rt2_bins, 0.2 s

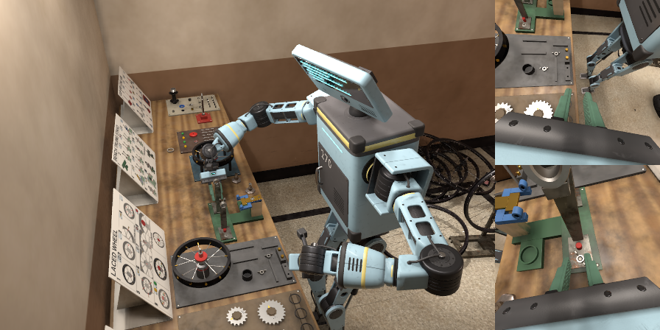R 488 -258 37, -3 67 -74, 100 5 0, 26. L 307 307 178, -15 -59 -79, -96 27 -1, 23. Base. Camera 678 1087 1166, -19 -79 -58, -97 25 -1

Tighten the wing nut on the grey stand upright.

0 131 133 125 128 128 128 196 128 128 128 128 128 128 201 128 128 128
